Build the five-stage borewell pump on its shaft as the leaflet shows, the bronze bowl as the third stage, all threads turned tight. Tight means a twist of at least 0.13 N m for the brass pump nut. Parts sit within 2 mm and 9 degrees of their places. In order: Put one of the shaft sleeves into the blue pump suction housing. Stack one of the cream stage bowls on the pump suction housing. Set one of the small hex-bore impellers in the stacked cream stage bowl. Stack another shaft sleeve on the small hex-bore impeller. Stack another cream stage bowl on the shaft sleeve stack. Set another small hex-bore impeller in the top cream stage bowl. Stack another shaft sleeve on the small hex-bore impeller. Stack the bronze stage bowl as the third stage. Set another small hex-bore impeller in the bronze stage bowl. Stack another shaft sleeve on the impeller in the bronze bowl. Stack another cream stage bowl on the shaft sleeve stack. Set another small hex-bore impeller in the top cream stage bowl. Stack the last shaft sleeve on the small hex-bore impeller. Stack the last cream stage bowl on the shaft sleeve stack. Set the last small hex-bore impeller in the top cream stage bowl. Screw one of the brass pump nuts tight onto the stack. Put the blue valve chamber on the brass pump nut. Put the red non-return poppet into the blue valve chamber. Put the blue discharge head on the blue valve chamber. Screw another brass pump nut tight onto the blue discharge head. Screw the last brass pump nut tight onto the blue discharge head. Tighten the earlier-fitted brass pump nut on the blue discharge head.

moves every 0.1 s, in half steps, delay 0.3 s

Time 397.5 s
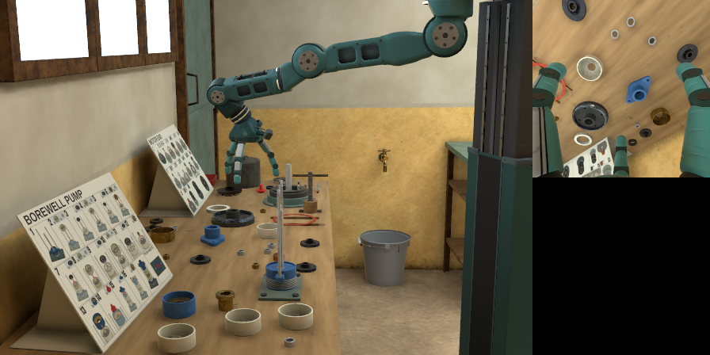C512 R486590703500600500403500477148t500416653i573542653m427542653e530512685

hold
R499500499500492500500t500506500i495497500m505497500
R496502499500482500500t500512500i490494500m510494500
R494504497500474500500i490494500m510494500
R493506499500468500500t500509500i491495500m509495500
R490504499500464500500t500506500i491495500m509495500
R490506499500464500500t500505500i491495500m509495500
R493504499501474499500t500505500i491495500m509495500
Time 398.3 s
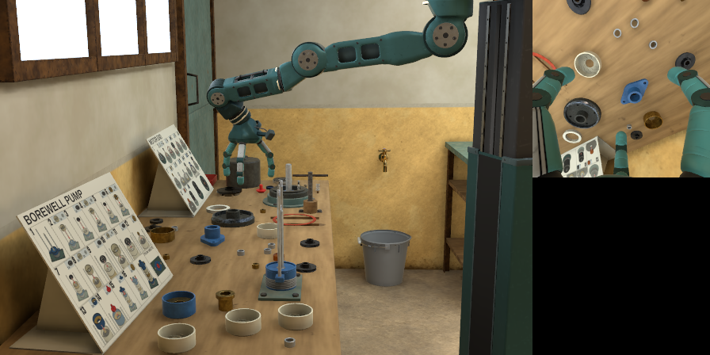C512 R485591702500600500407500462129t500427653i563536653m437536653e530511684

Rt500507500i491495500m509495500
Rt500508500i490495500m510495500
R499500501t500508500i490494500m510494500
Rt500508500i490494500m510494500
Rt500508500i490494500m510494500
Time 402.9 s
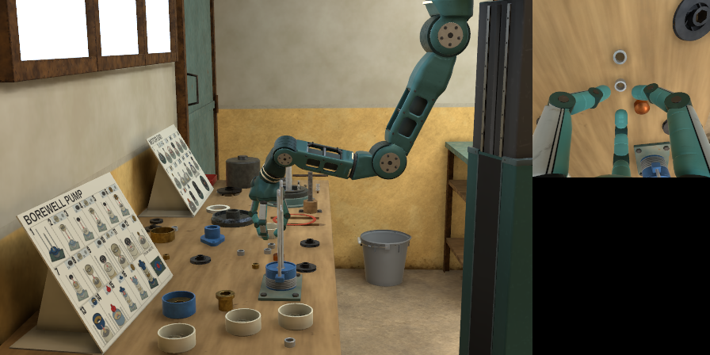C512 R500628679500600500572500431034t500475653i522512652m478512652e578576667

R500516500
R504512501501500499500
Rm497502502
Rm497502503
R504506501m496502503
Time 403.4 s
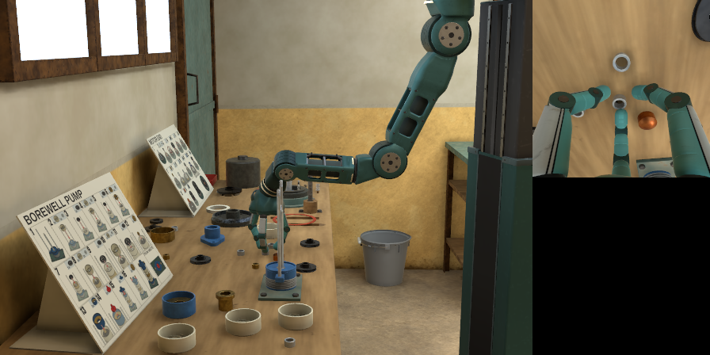C512 R500636679499600499572500431032t500475653i522512652m480511651e578575667

R504476501
R503444500m496503503
R497424500m499500501
R500428500m501499499
R503456500
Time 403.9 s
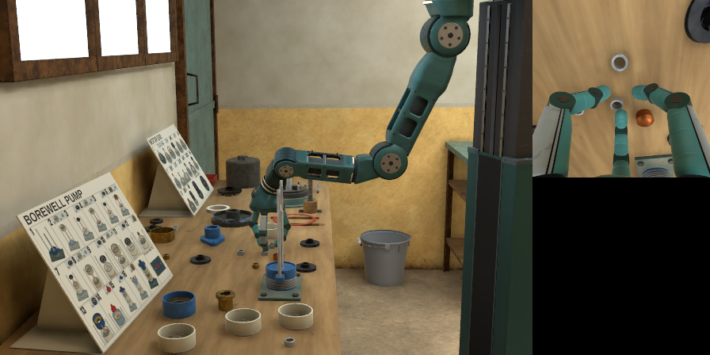C512 R500632679500600500572500431035t500475653i522512652m477513653e579576667

hold
hold
hold
hold
R491500486500510500500
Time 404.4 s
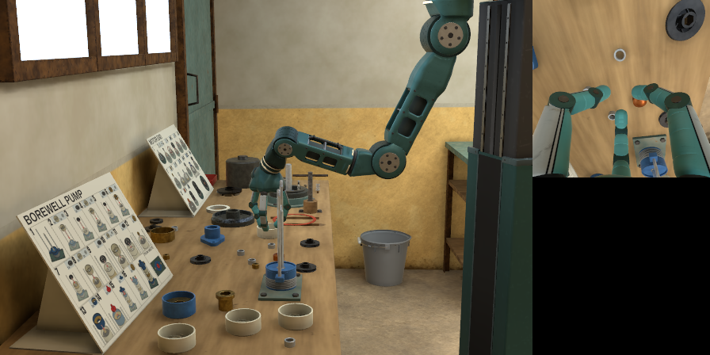C512 R500621679500600500572500431034t500475653i522512652m478513652e578575667

R484500470500520500500
R480498461500526500500
R479500456500530500500
R477500455500532500500
R477500455500532500500
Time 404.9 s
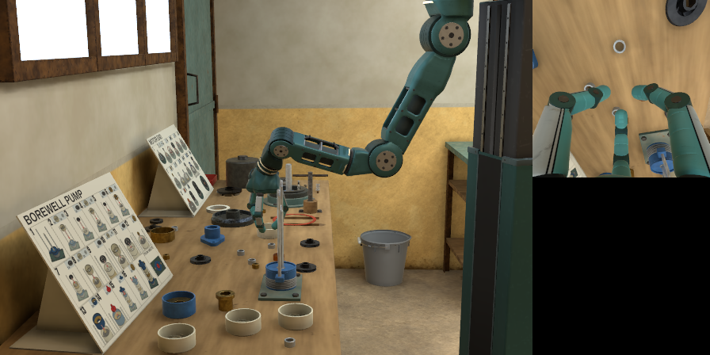C512 R498621675500600500565500424034t500475653i522512652m478513652e575574666

R479498456500532500500
R480498458501530499500
R484500462500526500500
R487500470500520500500
R491500483500510500500
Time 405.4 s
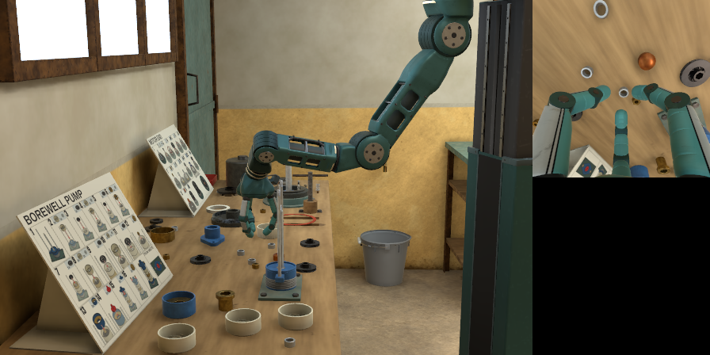C512 R492620663500600500539500408034t500475653i522512652m478513652e565568659

hold
hold
hold
R501528499
R501556499
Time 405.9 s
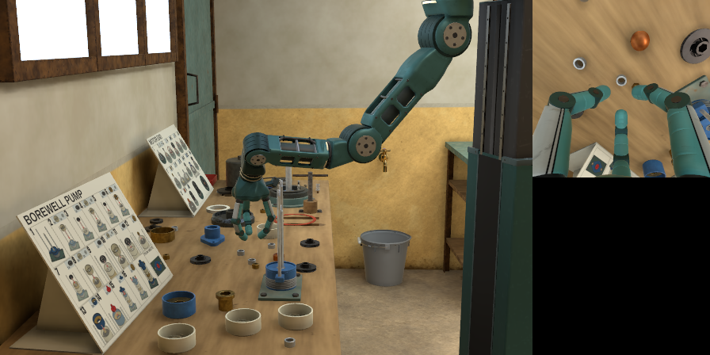C512 R490621658500600500528500404034t500475653i522512652m478513652e559563655

R501564499
R499558499
R500546500
R500532500
R500516500
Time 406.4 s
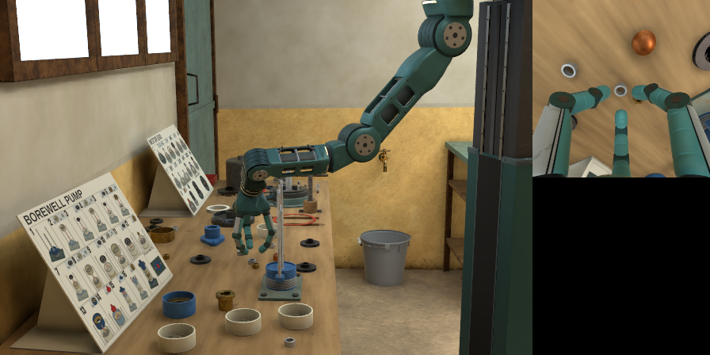C512 R490632657500600500528500404034t500475653i522512652m478513652e558562655

hold
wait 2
Rt500503500i498499500m502499500
Rt500505500i496498500m504498500
Rt500505500
Rt500505500i496497500m504498500
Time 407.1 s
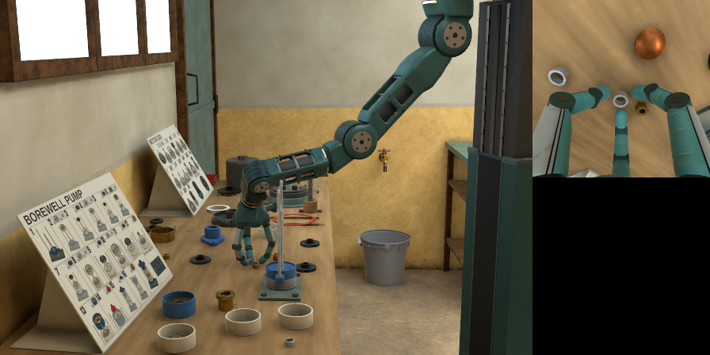C512 R490638657500600500528500404034t500475653i522512652m478513652e556560654

Rt500505500i496497500m504498500
Rt500505500i496497500m504498500
Rt500505500i496497500m504497500
Rt500501500i495497500m502499500
Rt500504498i495497497m505497497
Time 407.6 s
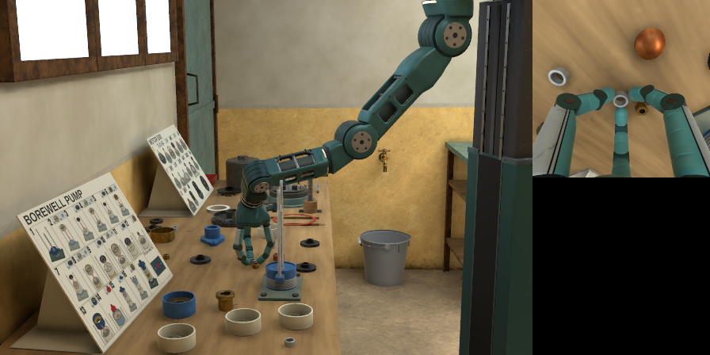C512 R490638657500600500528500404022t500482653i517510653m483510652e556560654

Rt500508496i490494494m510494494
R500496500t500512494i486492491m514492492
R500468500500496500500
R500436497500490500500i487493493
R506416489500480500500t500510495
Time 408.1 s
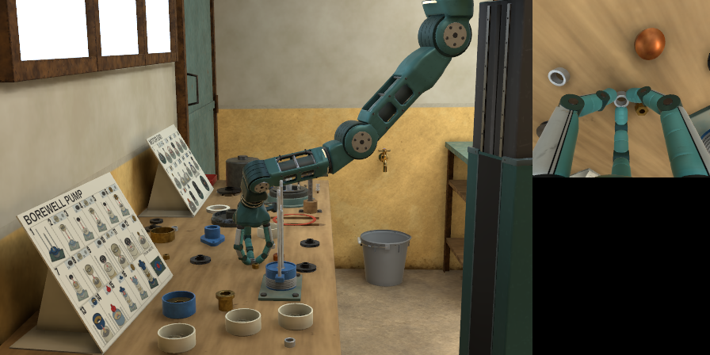C512 R490638657500600500528500404017t500484653i514508653m485509652e556560654

R510408476500470500500
R514412466499466499500
R517420457500464497500
R517424452501462499500
R517426452500464500500
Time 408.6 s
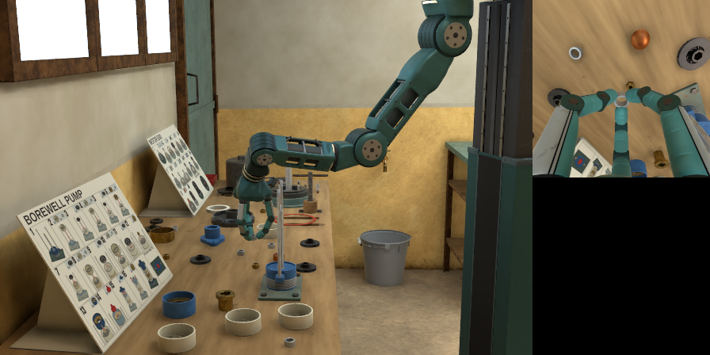C512 R491618654499600500545500411016t500485652i514508652m485509652e562565654

R518426453499464499500
R520426455499464499500
R518426456500464500500
R518428453501464499500
R518428453500466497500
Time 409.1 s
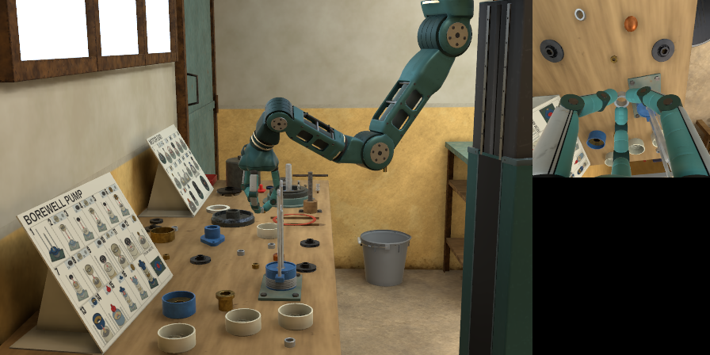C512 R496597641500600500573500431016t500485652i514508652m485509652e565566650

R518430453499466499500
R521438450500464500500
R524446448500464500500
R527456445499464499500
R527468445499466499500
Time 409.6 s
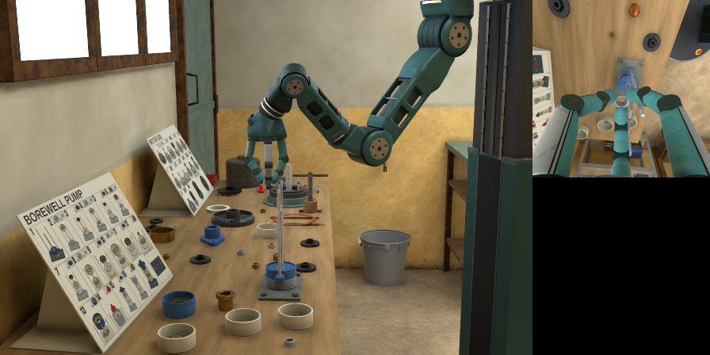C512 R501577628500600500591500459016t500485652i514508652m485509652e563563643

R524482450500472500500
R518492462500478500500
R510496479499486499500
hold
R500500500
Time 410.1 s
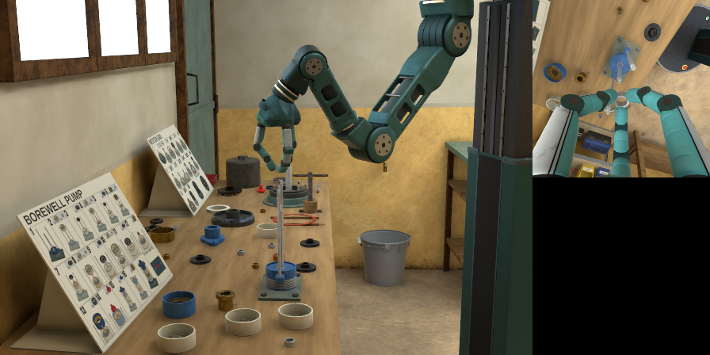C512 R508568614500600501599500489016t500485652i514508652m485509652e563559636

hold
R500504500
R496522501
R492540503500502500500
R493556501
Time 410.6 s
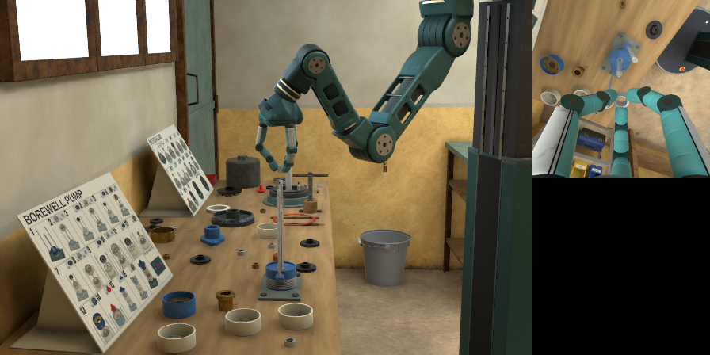C512 R509568612500600500600500493016t500485652i514508652m485509652e563559635

R497562500
R500556500
R500544500
R501524501
hold
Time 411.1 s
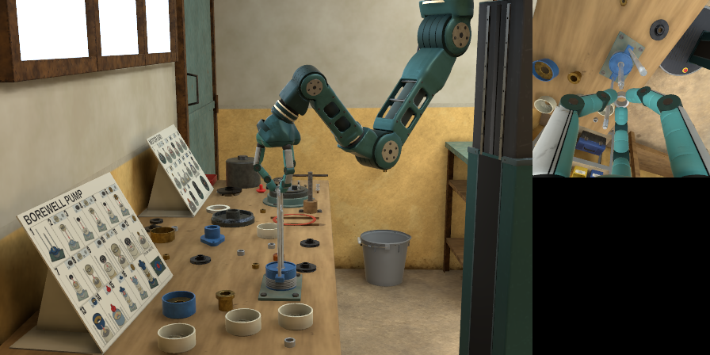C512 R508581612501600500600499492016t500485652i514508652m485509652e568564638

R500500500
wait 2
R499502499
R499504499
R499506499
R500508500
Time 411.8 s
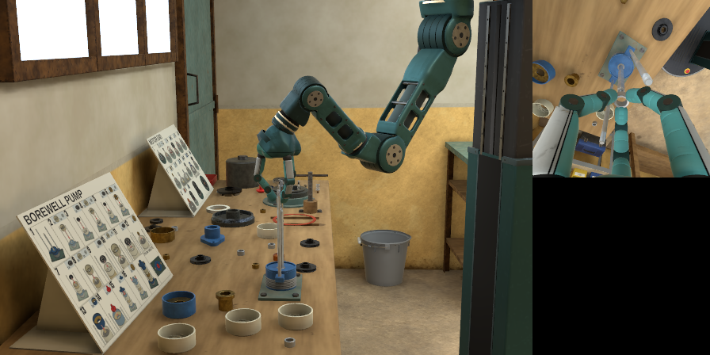C512 R508585612500600500600500492016t500485652i514508652m485509652e570566640

R501510501
R500510500
R500508500
R500508500
R500510500
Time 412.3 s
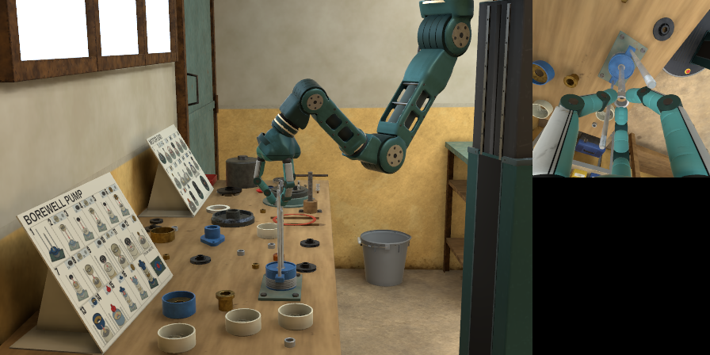C512 R507587612500600500600500492016t500485652i514508652m485509652e571567640

R500510500
R500510500
R500510500
hold
hold
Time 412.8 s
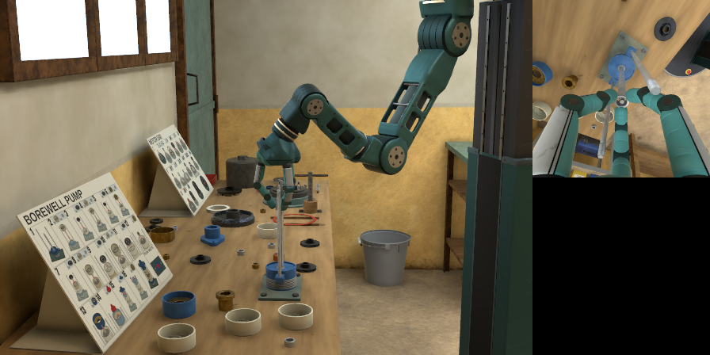C512 R507590612500600500600500492016t500485652i514508652m485509652e572568641

hold
R500520500
R500542500
R500558500
R500564500
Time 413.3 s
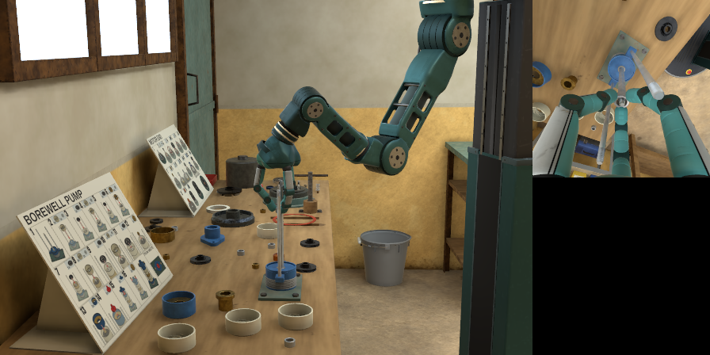C512 R507591612500600500600500492016t500485652i514508652m485509652e572568641

R500562500
R500556500
R500544500
R501532501
R501518501
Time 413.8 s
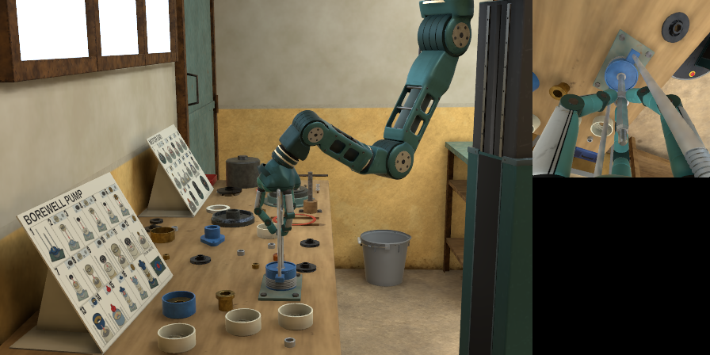C512 R507606612501600500600499492016t500485652i514508652m485509652e577571644

hold
hold
hold
R499498499t500505498i493497497m507495497
R499496499t500501500i499500500m501500500
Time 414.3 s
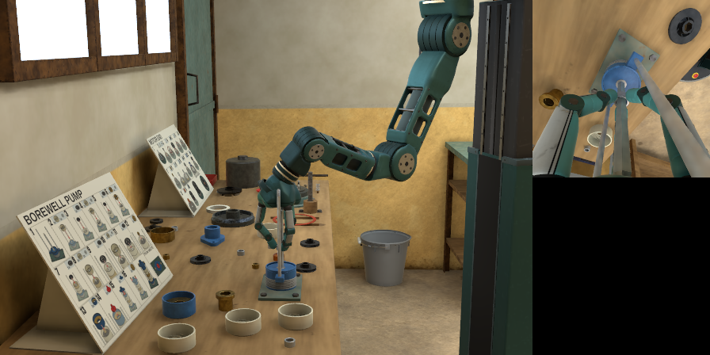C512 R508614612500600500600500492016t500485652i514508652m485509652e579573645

R500496500t500499500i501500500m499500500
R500490500t500498500i501501500m499501500
R500464500t500498499i502501499m498501499
R500432500t500497499i502501499m498501499
R500408500t500491500i507504500m493504500
R500396500t500486500i512507500m488507500
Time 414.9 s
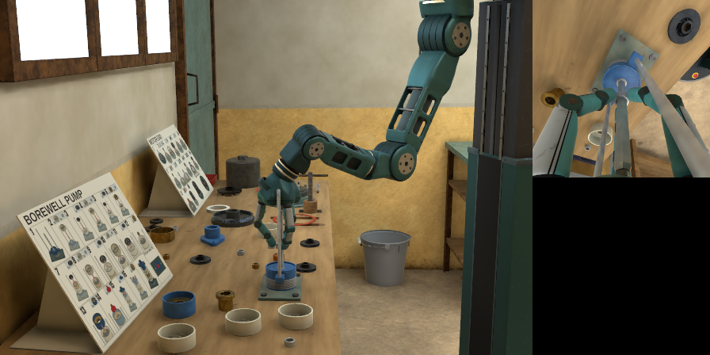C512 R507612612500600500600500492020t500483653i516509653m483510653e579573645

R500392500t500482501i515509501m485509501
R500394500500502500500t500482500i517510500m483510500
R500404497492508503500t500482500i517510500m483510500
R499418493479516504500t500484500i515509500m486508500
R487446487463532503500
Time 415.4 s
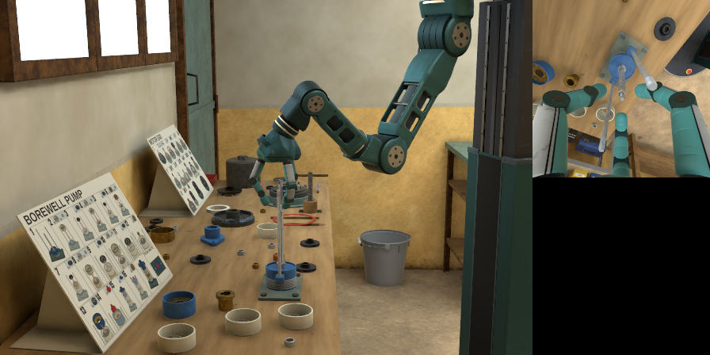C512 R507585612500600500600500492050t500466652i528516652m471517652e571567640

R474470483453548502500i505503500
R465480482448554499500
R457480483446556498500
R452476489448558496500
R449472495448558496500
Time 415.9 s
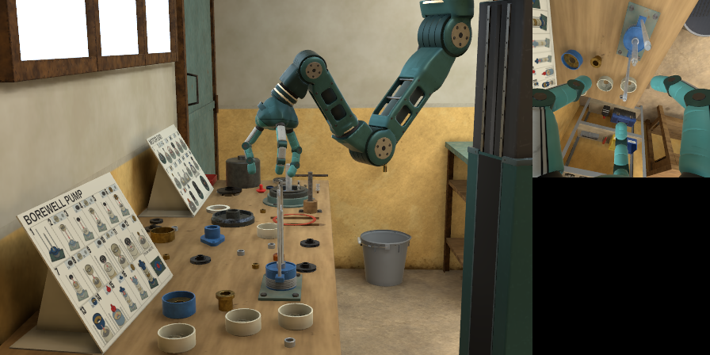C512 R504569608492595471593497464088t500448653i545526653m455526653e564562639

R446470503448558496500
R444468512449558495500
R441466520449560495500
R441466529450560496500
R441466537450560496500
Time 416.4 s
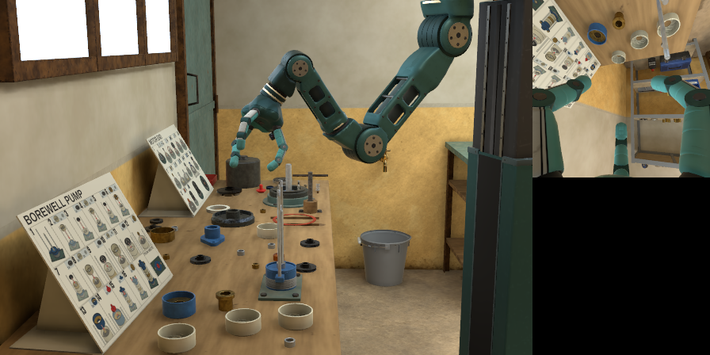C512 R489561606469572438561465429088t500448653i545526653m455526653e560561645

R442466544449558495500
R444468554449558495500
R445470564452560495500
R450474571452560495500
R454478575450560493500
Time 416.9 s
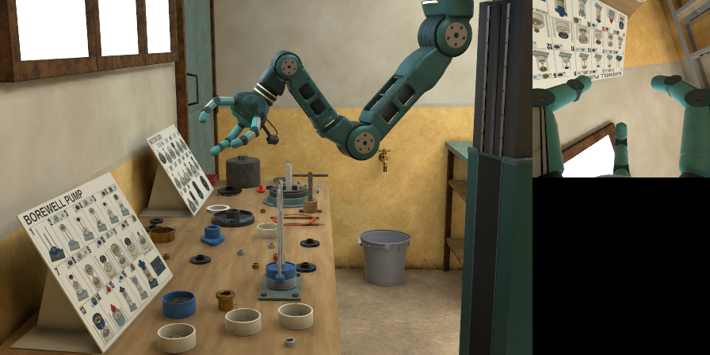C512 R472551615436543437518428433088t500448653i545526653m455526653e557560651

R461484582450560493500
R467488588452562492500
R472494591452560492500
R478498593452560492500
R488504595452560492500
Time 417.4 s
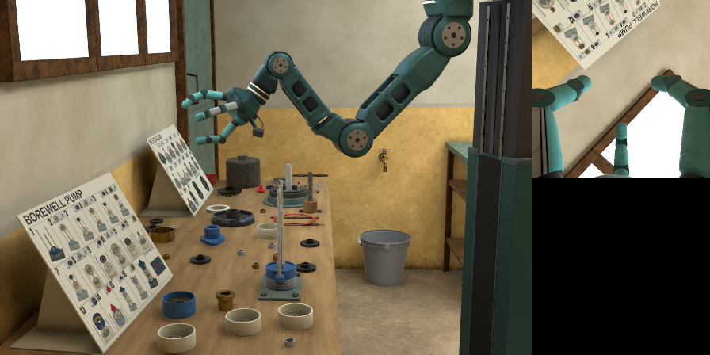C512 R459544635411526463486406468088t500448653i545526653m455526653e555559658

R495510593452562492500
R502514592452562492500
R506518590452560492500
R513522586453560490500
R520526582452560489500
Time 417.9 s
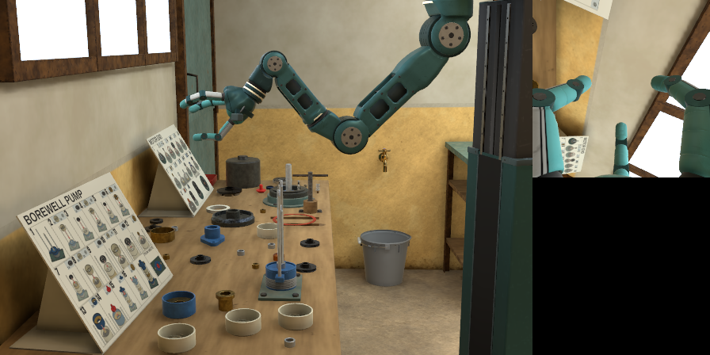C512 R454545664405528511477408530088t500448653i545526653m455526653e553558664

R527530575452560489500
R533532569452560489500
R539532561452560489500
R541534555452562489500
R543534545453562488500
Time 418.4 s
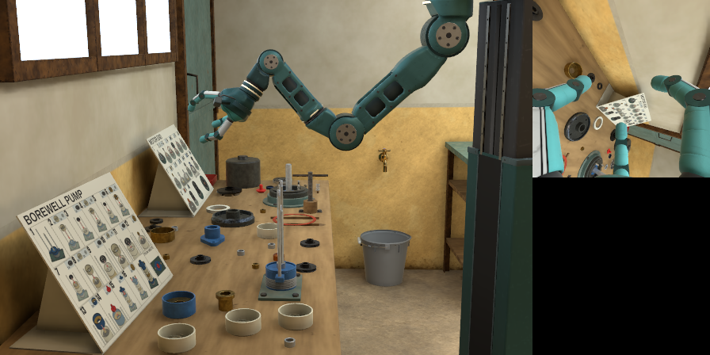C512 R460553687425550544500434575088t500448653i545526653m455526653e552557671

R544532538453560488500
R545530528450558488500
R547528521450560488500
R545524514452560486500
R542520505452558486500
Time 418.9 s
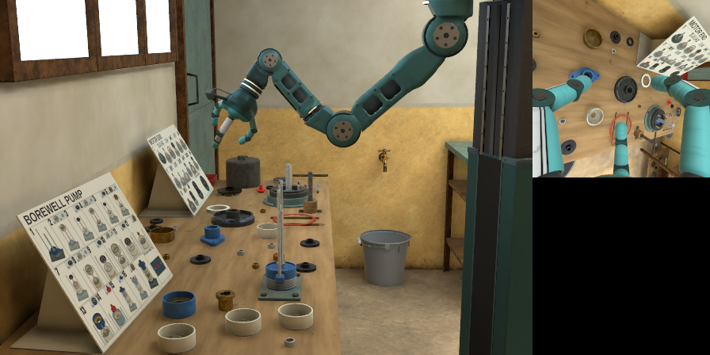C512 R473563701460578548543470585088t500448653i545526653m455526653e552556678

R538516498452558486500
R534512497452558486500
R527504496459550488500
R518500496467540490500
R510498499483522494500
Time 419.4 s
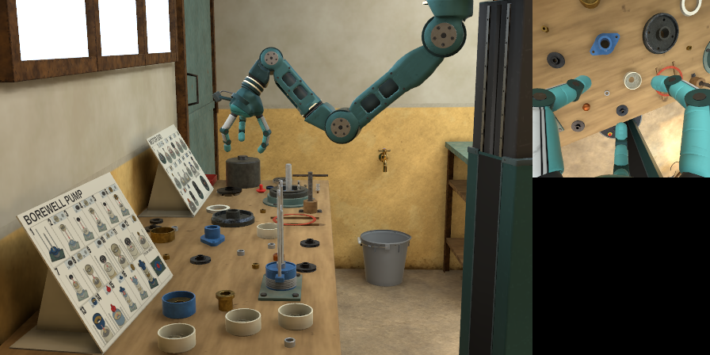C512 R485569702492598519583496556088t500448653i545526653m455526653e552555685

hold
R500500500500500500500
R499500499500500500500
R500500500
hold
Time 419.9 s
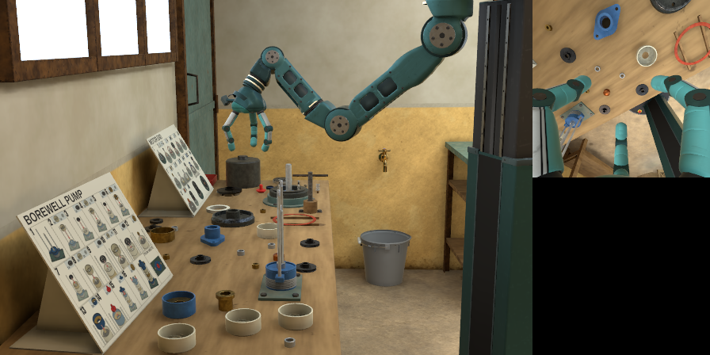C512 R489569701500600500594500535088t500448653i545526653m455526653e553554689

B500500506
B500500517
B500500530
R499500496 B500500540
R500500494 B500500550
B500500559
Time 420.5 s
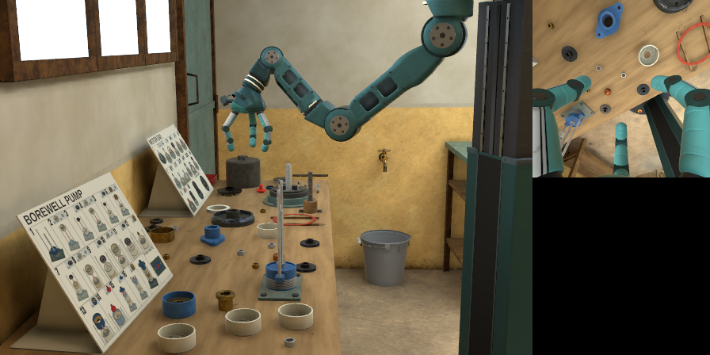C512 R488569698500600500593500537088t500448653i545526653m455526653e552554688

B500500566
B500500571
R500500497 B500500575
B500500577
B500500577
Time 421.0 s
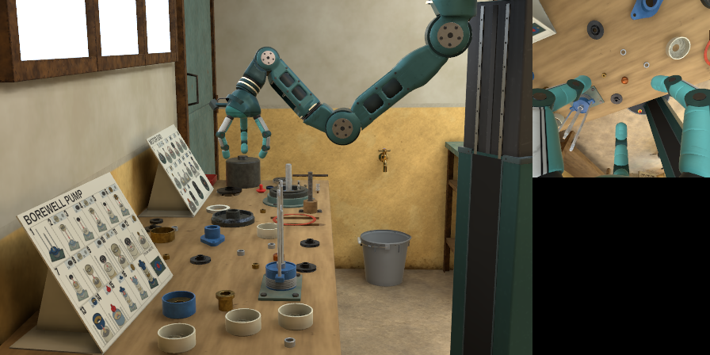C512 R486569668500600500584500555088t500448653i545526653m455526653e551554671

B500500575
B500500571
B500500565
B500500557
R500500503 B500500549
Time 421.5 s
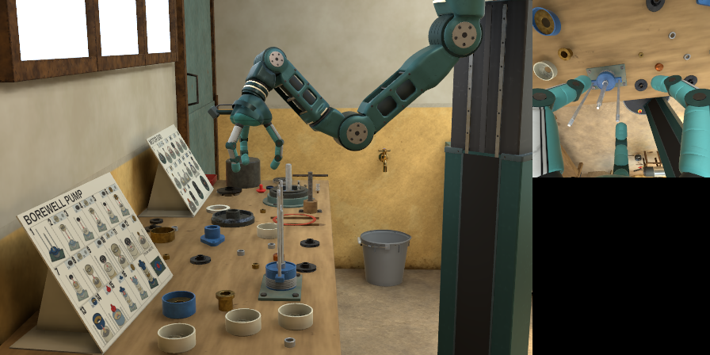C512 R493569626500600500564500577088t500448653i545526653m455526653e554554648

B500500539
B500500527
R499500501 B500500515
R497500503
hold
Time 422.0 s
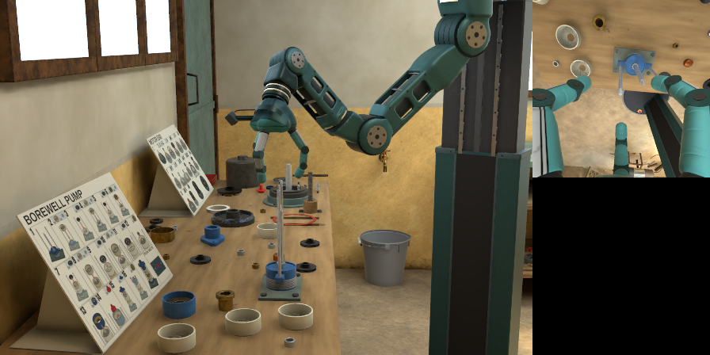C512 R505569598500600500547500588088t500448653i545526653m455526653e561554632

hold
hold
hold
R505512472500496500500
R511528443500494500500
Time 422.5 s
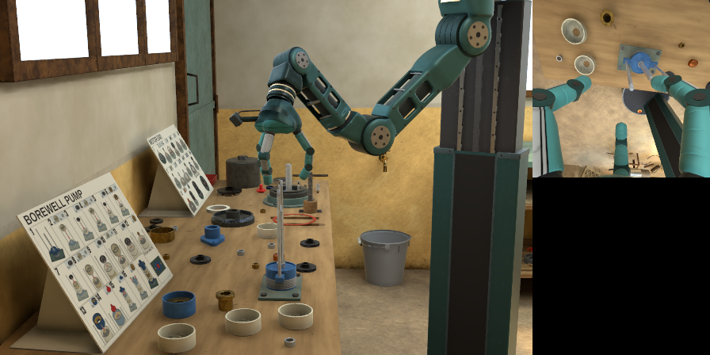C512 R507569595500600500545500590088t500448653i545526653m455526653e562554630

R514550432500494500500
R511570435
R511582443
R511588452
R510590453
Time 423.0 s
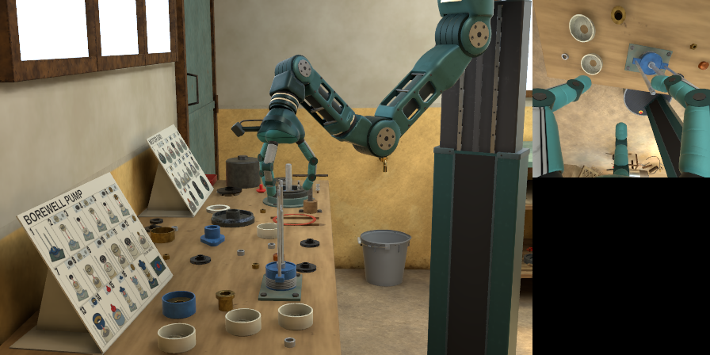C512 R509575586500600500542500591088t500448653i545526653m455526653e565555626

R511590452
R510588453
R511586455
R510574462
R507558470
